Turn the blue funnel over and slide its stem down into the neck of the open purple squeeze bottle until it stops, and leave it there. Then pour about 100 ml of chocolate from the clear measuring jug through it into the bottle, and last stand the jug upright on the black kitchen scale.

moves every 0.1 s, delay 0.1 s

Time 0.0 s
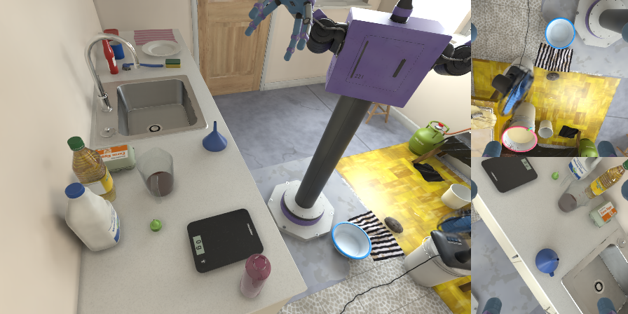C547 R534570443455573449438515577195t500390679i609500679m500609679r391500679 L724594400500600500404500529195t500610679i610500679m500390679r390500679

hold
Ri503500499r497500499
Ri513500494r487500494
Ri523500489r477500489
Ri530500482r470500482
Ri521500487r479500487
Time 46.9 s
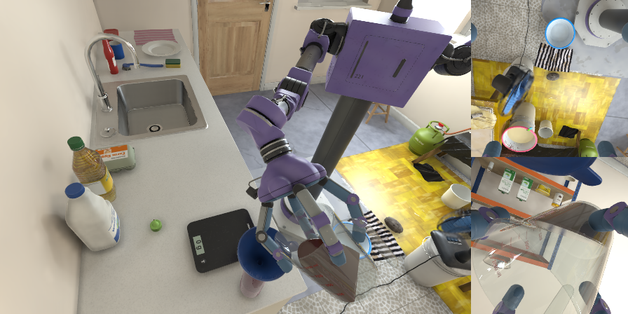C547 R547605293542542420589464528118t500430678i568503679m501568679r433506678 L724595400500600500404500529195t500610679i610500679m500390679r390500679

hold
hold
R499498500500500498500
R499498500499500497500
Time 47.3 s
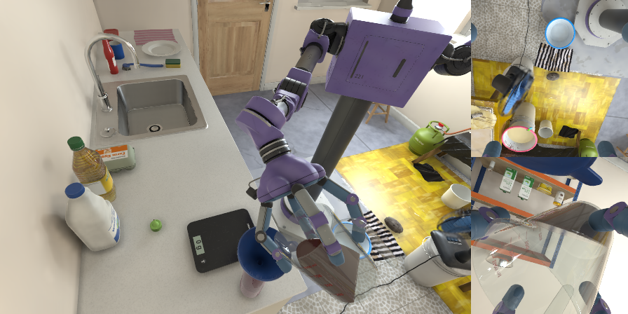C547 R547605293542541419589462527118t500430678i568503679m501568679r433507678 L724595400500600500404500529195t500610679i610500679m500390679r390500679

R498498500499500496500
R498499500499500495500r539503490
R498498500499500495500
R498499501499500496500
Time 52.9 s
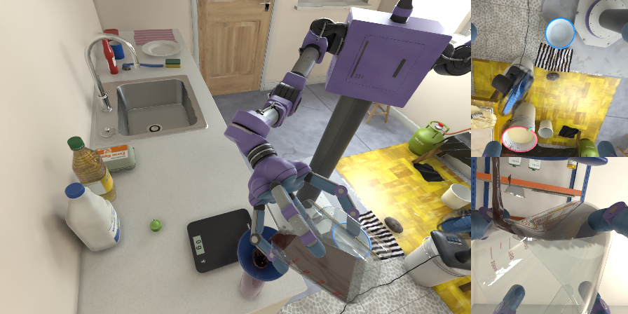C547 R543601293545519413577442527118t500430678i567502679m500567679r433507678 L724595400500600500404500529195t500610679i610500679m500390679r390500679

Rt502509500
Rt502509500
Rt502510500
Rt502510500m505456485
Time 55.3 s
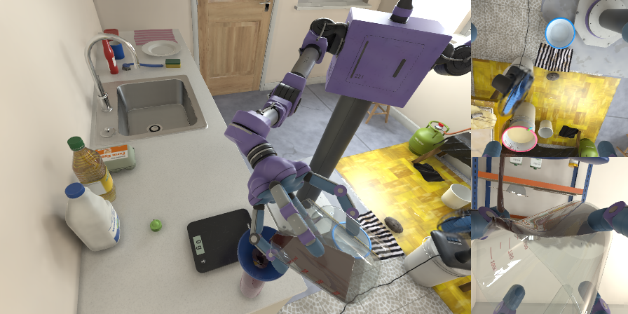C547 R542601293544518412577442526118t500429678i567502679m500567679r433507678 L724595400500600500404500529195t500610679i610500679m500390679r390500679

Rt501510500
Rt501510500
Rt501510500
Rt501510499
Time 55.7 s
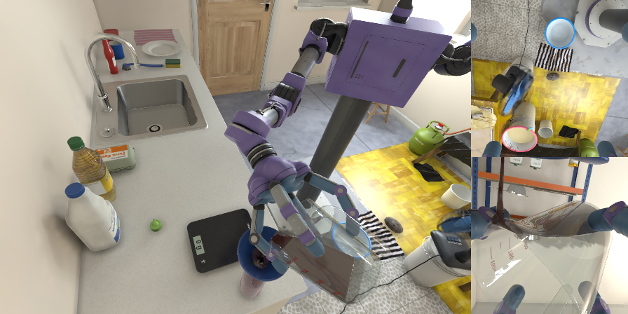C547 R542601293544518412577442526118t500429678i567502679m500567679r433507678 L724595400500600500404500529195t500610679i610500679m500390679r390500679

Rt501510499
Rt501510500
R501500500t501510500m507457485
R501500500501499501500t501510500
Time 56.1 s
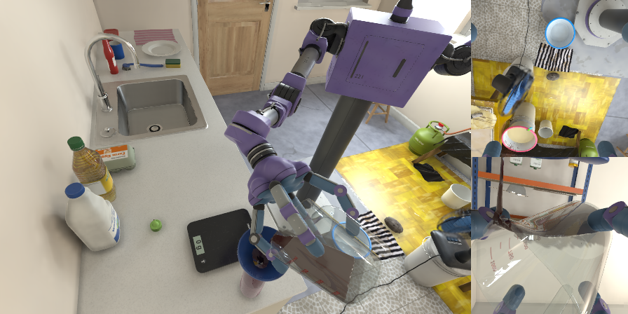C547 R543601293544518412577442526118t500429678i567502679m500567679r433507678 L724595400500600500404500529195t500610679i610500679m500390679r390500679

R502501500502498502500t501510500
R502501501502498503500t501510500r532500494
R503502501502498505500t501510500
R503503501503497506500t501511500
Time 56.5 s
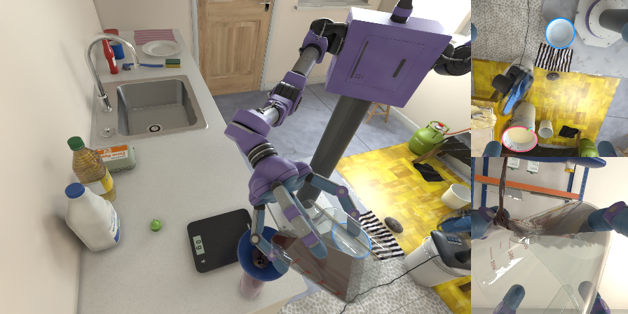C547 R543602293545523414579445527118t500429678i567502679m501567679r433507678 L724594400500600500404500529195t500610679i610500679m500390679r390500679

R504503500504496507500t501511500
R503503501504496507500t501511499
R504503501504497507500t501511500
R503503501503497507500t501511499
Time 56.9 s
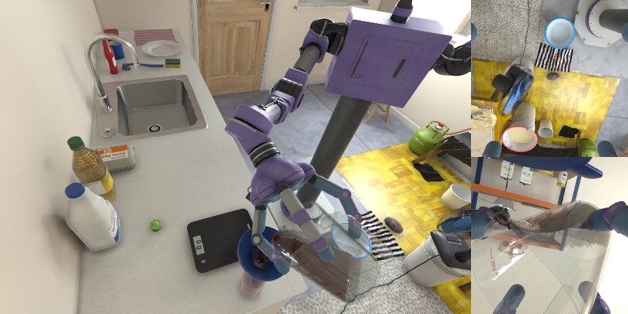C547 R545604294547533418583452528118t500429678i567502679m501567679r433507678 L724594400500600500404500529195t500610679i610500679m500390679r390500679

R503504501503497507500t501510500
R503503501503497506500t501510500
R502502501503497505500t501510500
R502502501502498504500t501511500
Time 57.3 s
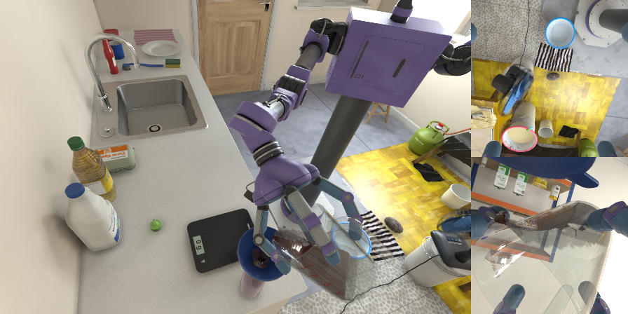C547 R546606294547541422586459530118t500429679i567502679m501567679r433507678 L724595400500600500404500529195t500610679i610500679m500390679r390500679

R501501501501499503500t501511500
R501501500501499502500t501511500
R500500500t502511499
Rt502511499m507458486
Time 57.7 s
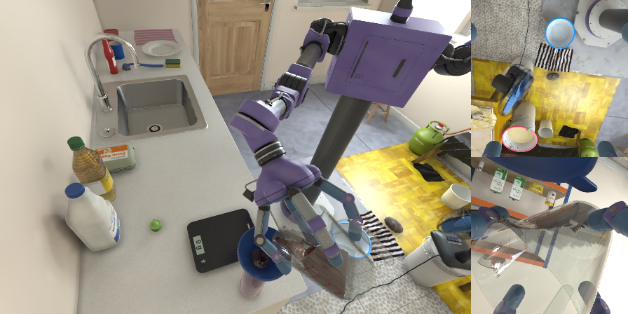C547 R547607294547543423587461531118t500429679i567502679m501567679r433507678 L724595400500600500404500529195t500610679i610500679m500390679r390500679

Rt501511499
Rt501510500
Rt501510500m507457486
Rt501510500
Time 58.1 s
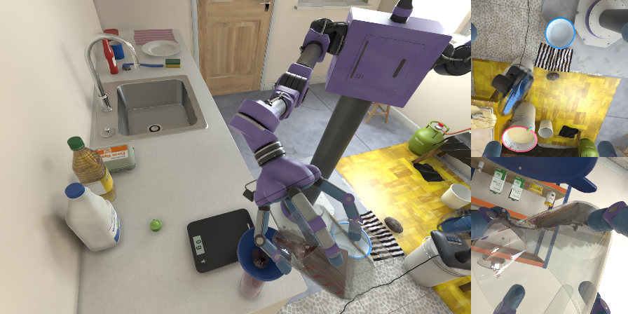C547 R547607294547543423587461531118t500429678i567502679m501567679r433507678 L724595400500600500404500529195t500610679i610500679m500390679r390500679

Rt501511500
R501499500t501511500
R503500500500499502500t501511499
R505501501501497505500t502511499m507458486r531499494
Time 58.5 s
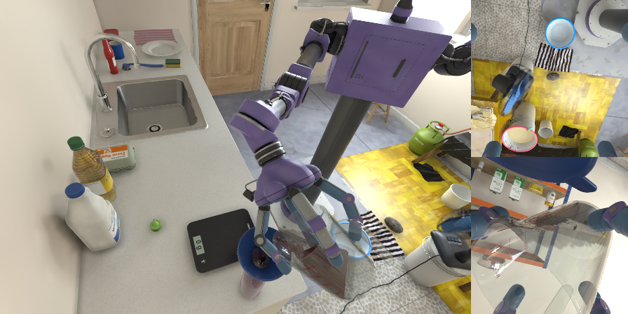C547 R547607294547544423587462531118t500429679i567502679m501567679r433507678 L724594400500600500404500529195t500610679i610500679m500390679r390500679

R509501501502496509500t501511499
R511500502503495511500t501510500m507457486
R513501502504494512500t501510500m507457485
R513502502504494513500t501510500
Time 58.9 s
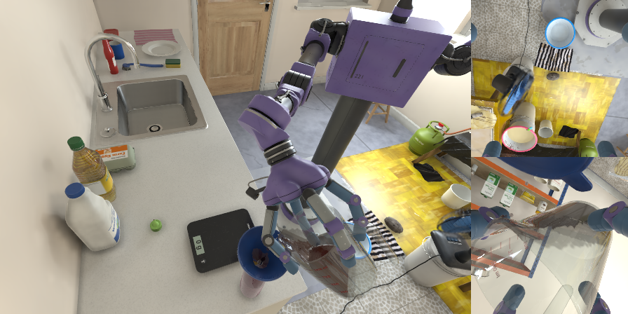C547 R551608295545554429589474537118t500429678i567502679m501567679r433507678 L724595400500600500404500529195t500610679i610500679m500390679r390500679

R514501502504494513500t501511499
R514501502504494514500t501511499
R514500502504494514500t501511499
R512499507504494513500t501510500
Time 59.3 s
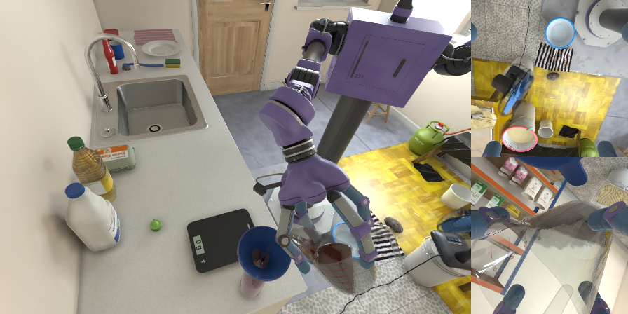C547 R557609296538566436589490544118t500430678i567502679m501567679r433507678 L724595400500600500404500529195t500610679i610500679m500390679r390500679

R504499519502494510500t501510500
R496499531500493508500t501510500m507458486
R492504541500492508500t501511500
R492506545500491508500t501511500m507457486
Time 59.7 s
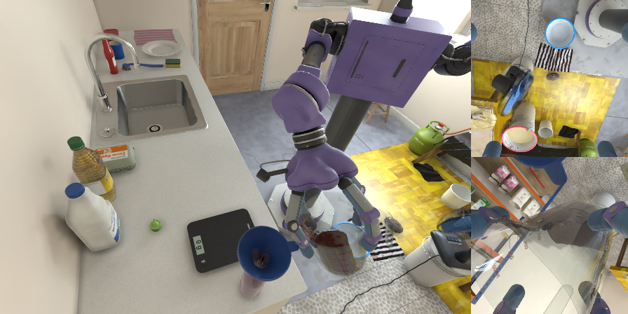C547 R557609308534572440585503552118t500429679i567502679m501567679r433507678 L724595400500600500404500529195t500610679i610500679m500390679r390500679

R490510546500491508500t501511499
R485513545500490508500t501511499m507458486
R480518541500489509500t501511499
R475522535500489509500t501510500
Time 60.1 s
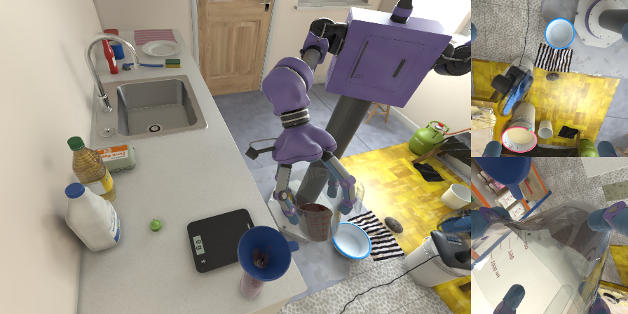C547 R551615327531576443577515563118t500430678i567502679m501567679r433507678 L724595400499600500404499529195t500610679i610500679m500390679r390500679

R470526527501490509500t501510500
R466528520501491508500t501510500
R463530513500492507500t501511499
R462531507500492507500t501511499i458512487
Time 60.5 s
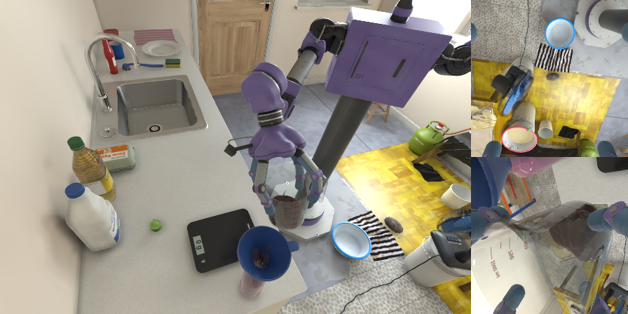C547 R537627336529580447565525572118t500429678i567502679m501567679r433507678 L724594400499600500404499529195t500610679i610500679m500390679r390500679

R462531503500493507500t501511500m507457486
R463531500500494507500t501510500i459512488m507458486
R462531500500495507500t501510500
R462531499499494507500t501511499
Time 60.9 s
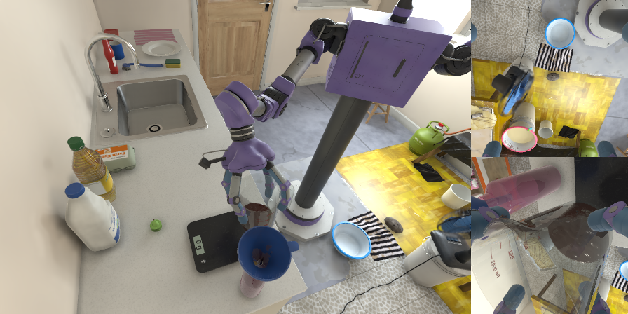C547 R521641336526582450554530578118t500429679i567502679m501567679r433507678 L724594400500600500404500529195t500610679i610500679m500390679r390500679

R465530499499495506500t501511499i458512487
R471531500499496505500t501511499m507457485
R480530500499498504500t501510500i459512488m508458486
R489529500500499503500t501510500
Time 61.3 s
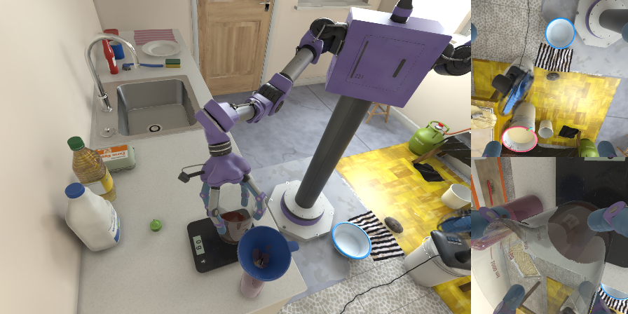C547 R508654336524584451546535582118t500430678i567502679m501567679r433507678 L724594400500600500404500529195t500610679i610500679m500390679r390500679

R496524500t501510500
R500519500t501511499
R500509500t501511499
Rt501511499
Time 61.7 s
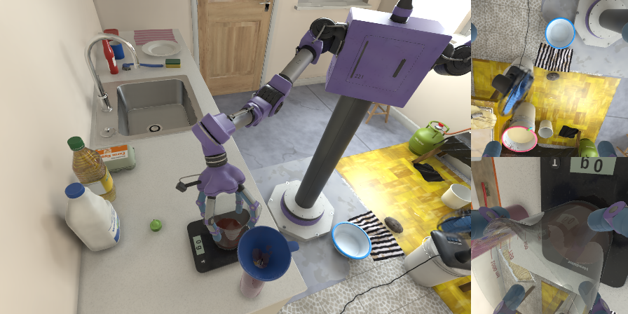C547 R507663336523584451546535582118t500430678i567502679m501567679r433507678 L724594400500600500404500529195t500610679i610500679m500390679r390500679

R500499500t501510499
Rt501510500
Rt501510500
R500499500499500500500t501510500
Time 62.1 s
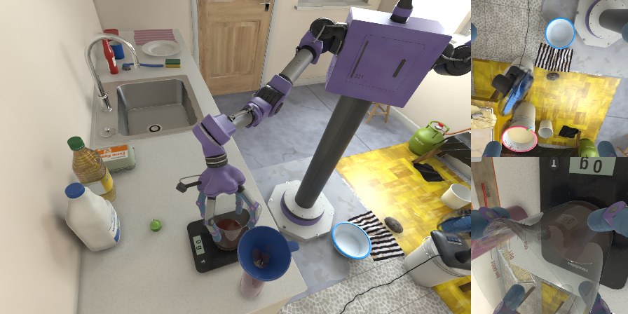C547 R507663336523584451546535582118t500430678i567502679m501567679r433507678 L724595400500600500404500529195t500610679i610500679m500390679r390500679

Rt501511499r531498494
Rt501511499
Rt501511500
Rt501510500
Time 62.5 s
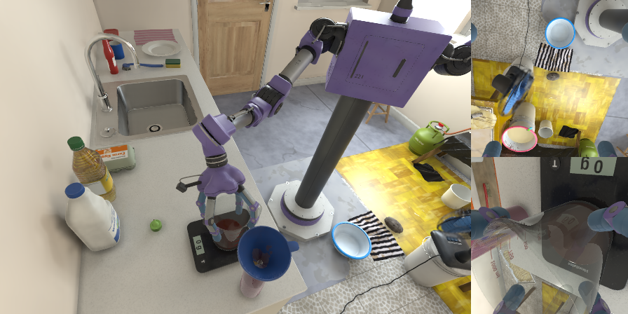C547 R507663336523584450546536581118t500430678i567502679m501567679r433507678 L724595400500600500404500529195t500610679i610500679m500390679r390500679

R500500500t501510500
R500502500t501511499m508457486
R501503500t501511499
R501503500t501511499
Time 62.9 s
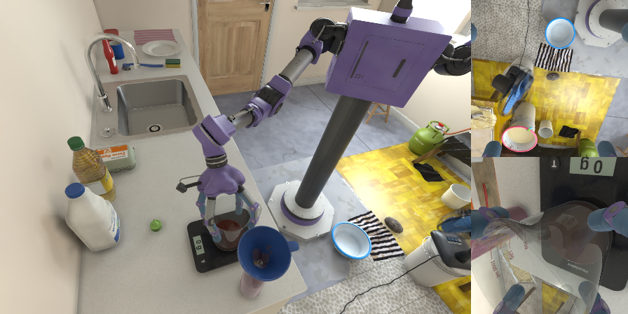C547 R507664336523584450546536581118t500430678i567502679m501567679r433507678 L724595400500600500404500529195t500610679i610500679m500390679r390500679

R500503500t501510499m508458486
R499504500t501510500
R500504500t501510500m508457486
R500499500t501510500m508458486
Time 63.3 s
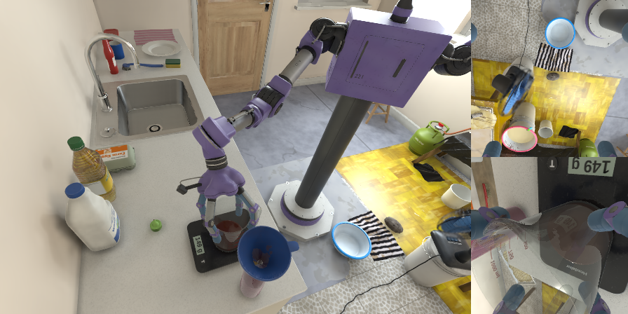C547 R507665336523584450546536581118t500429678i567502679m500567679r433507678 L724594400500600500404500529195t500610679i610500679m500390679r390500679

Rt501511499m508457486r531499494
Rt501511499m508457485
Rt501511499
Rt501510500m508458486
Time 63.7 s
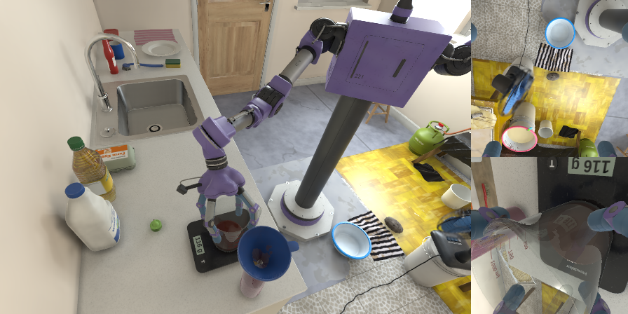C547 R507665336523584451546536581117t500430678i567502679m501567679r433507678 L724594400500600500404500529195t500610679i610500679m500390679r390500679

Rt501510500
R500500501t501508500i465507491m504466490r525499496
Rt500504500i487504498m503486498r510500499
R500500500t500499500i501500500m500501500r499500500
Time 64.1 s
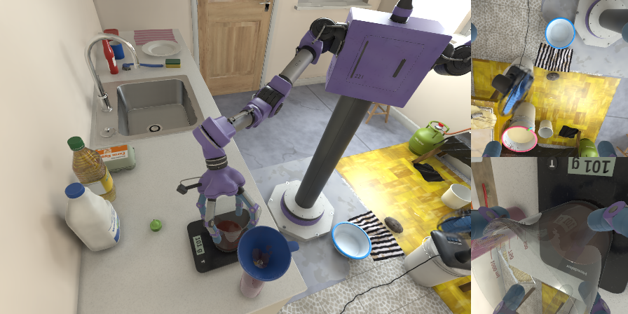C547 R507665336523584450546536581119t500429678i567502679m500567679r433507678 L724594400500600500404500529195t500610679i610500679m500390679r390500679

Rt500498500i503500500m500503500r497500500
Rt500496500i504500500m500504500r496499500
Rt500485500i517500500m500516500r483496500
Rt500471499i528499500m500528500r468495499
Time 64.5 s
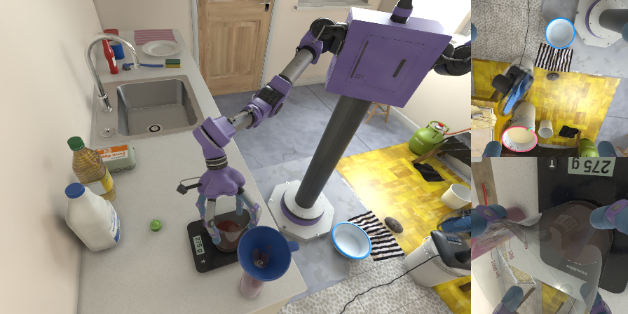C547 R507665336523584450546536581134t500422679i575501679m500575679r425506679 L724594400500600500404500529195t500610679i610500679m500390679r390500679

Rt500475499i523499500m500523500r476495500
Rt500489500r489496500
Rt500500501m500503499
Rt500503501
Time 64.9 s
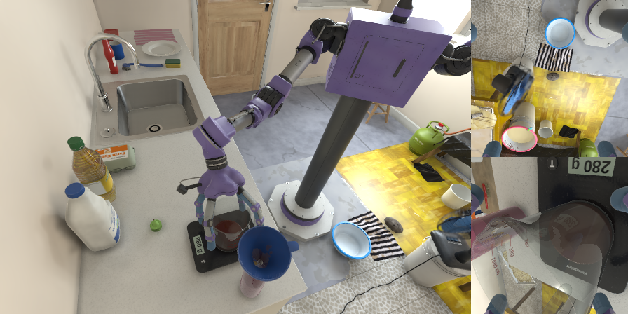C547 R507665336523584450546536581178t500399679i597501679m500597679r402500679 L724594400500600500404500529195t500610679i610500679m500390679r390500679

Rt500503500i500499500
hold
hold
R500499500
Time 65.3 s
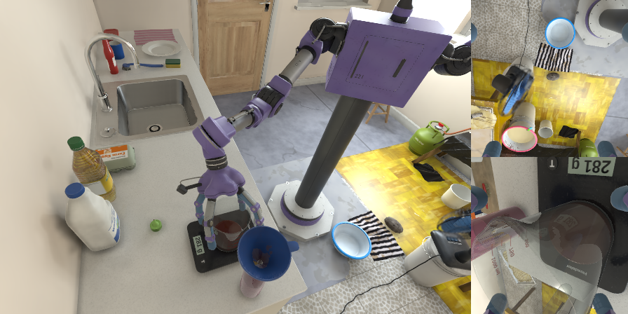C547 R507665336523584450546536581175t500402679i597500679m500597679r402500679 L724594400500600500404500529195t500610679i610500679m500390679r390500679

R499494501
R499487503
R498476505
R497468507
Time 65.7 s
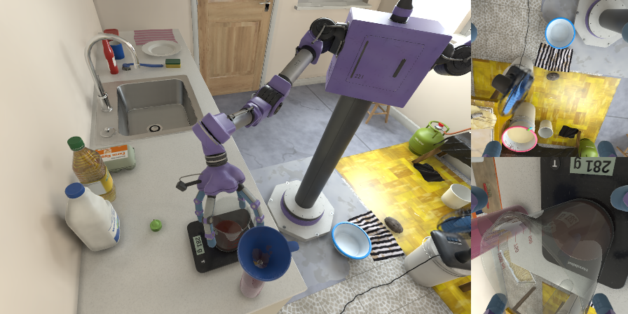C547 R507659337523584450546536581175t500402679i597500679m500597679r402500679 L724594400500600500404500529195t500610679i610500679m500390679r390500679

R496458509
R495453512
R494449512
R494449512
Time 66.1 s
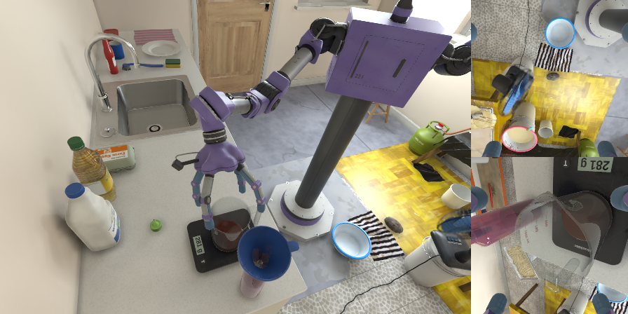C547 R505640341522584450546536581175t500402679i597500679m500597679r402500679 L724594400500600500404500529195t500610679i610500679m500390679r390500679

R494453512
R495459511
R497470507
R498480504
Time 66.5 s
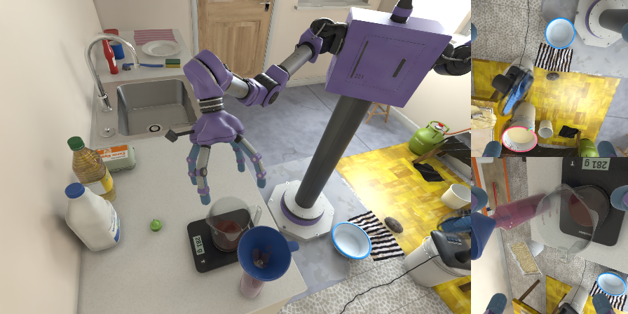C547 R503623346523584450546536581175t500402679i597500679m500597679r402500679 L724594400500600500404500529195t500610679i610500679m500390679r390500679

R499490502
R499497501
hold
hold
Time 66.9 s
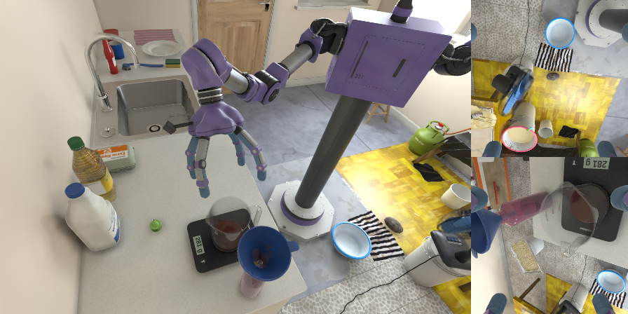C547 R502620346523584450546536581175t500402679i597500679m500597679r402500679 L724595400500600500404500529195t500610679i610500679m500390679r390500679

hold
hold
hold
hold
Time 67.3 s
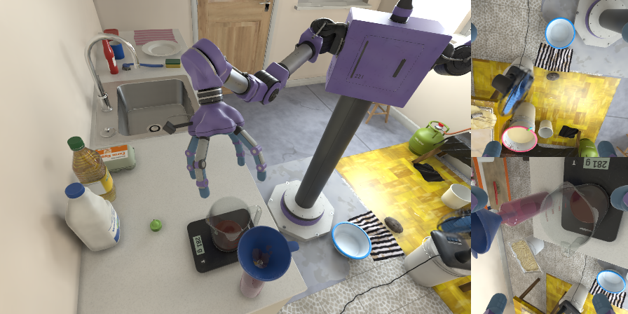C547 R502620346523584450546536581175t500402679i597500679m500597679r402500679 L724595400500600500404500529195t500610679i610500679m500390679r390500679

hold
hold
hold
hold
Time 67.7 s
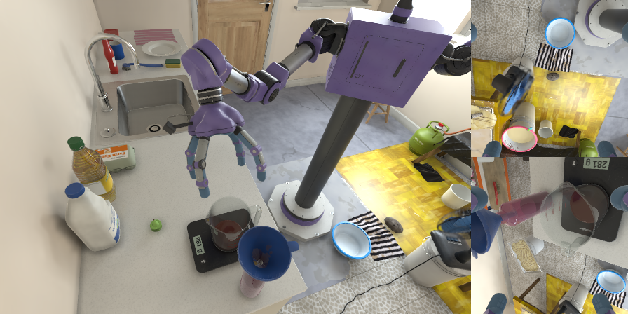C547 R502620346523584450546536581175t500402679i597500679m500597679r402500679 L724594400500600500404500529195t500610679i610500679m500390679r390500679

hold
hold
hold
hold
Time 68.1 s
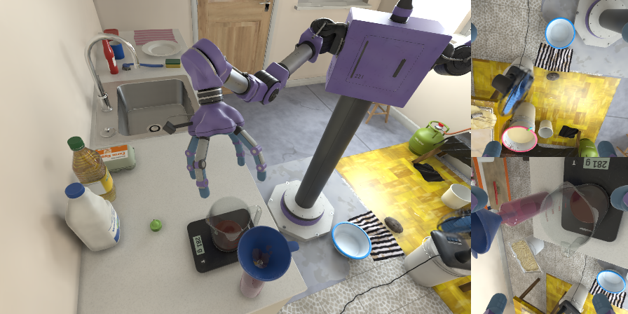C547 R502620346523584450546536581175t500402679i597500679m500597679r402500679 L724594400500600500404500529195t500610679i610500679m500390679r390500679

hold
hold
hold
hold
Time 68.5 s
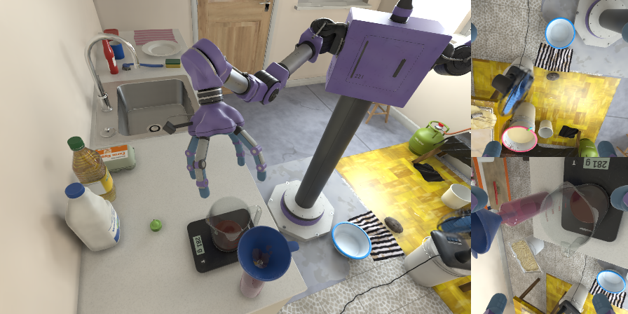C547 R502620346523584450546536581175t500402679i597500679m500597679r402500679 L724594400500600500404500529195t500610679i610500679m500390679r390500679

done
